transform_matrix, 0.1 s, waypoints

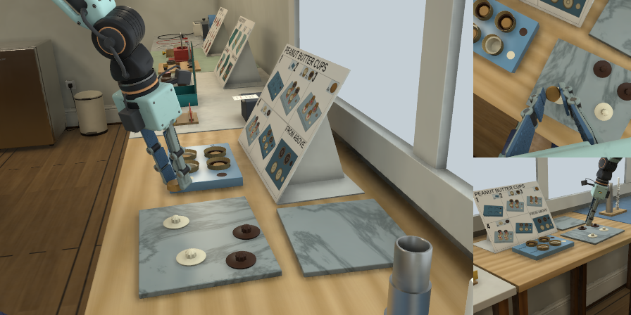R 428 -64 100, 27 11 -96, 39 -92 1, 31. Camera 149 -833 436, 44 82 -36, 87 -49 -5
matrix: 0.881 0.388 0.270 0.428 0.373 -0.922 0.106 -0.064 0.290 0.007 -0.957 0.100; gripper: 0.031

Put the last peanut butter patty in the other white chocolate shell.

matrix: 0.869 0.417 0.268 0.463 0.398 -0.909 0.125 0.004 0.296 -0.002 -0.955 0.101; gripper: 0.029
